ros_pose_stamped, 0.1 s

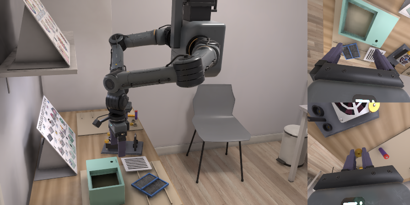R 361 -125 919, 0 0 -100, 92 -40 0, 22. L 455 370 1038, 0 0 -100, 17 -98 0, 94. Base. Camera 582 1425 1653, -24 -90 -36, -97 24 2
right_pose: {position: {x: 0.3608, y: -0.1250, z: 0.9187}, orientation: {x: -0.836, y: -0.549, z: 0.001, w: 0.000}}
right_gripper: {position: 0.0218}
left_pose: {position: {x: 0.4551, y: 0.3696, z: 1.0383}, orientation: {x: -0.996, y: -0.087, z: -0.002, w: 0.000}}
left_gripper: {position: 0.0940}
base: {forward: 0.0000, left: 0.0000, turn_left: 0.000}

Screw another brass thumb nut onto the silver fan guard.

right_pose: {position: {x: 0.3647, y: -0.0844, z: 0.9257}, orientation: {x: -0.790, y: -0.613, z: 0.001, w: 0.000}}
right_gripper: {position: 0.0000}
left_pose: {position: {x: 0.4552, y: 0.3696, z: 1.0384}, orientation: {x: -0.996, y: -0.087, z: -0.002, w: 0.000}}
base: {forward: -0.0001, left: 0.0001, turn_left: 0.000}
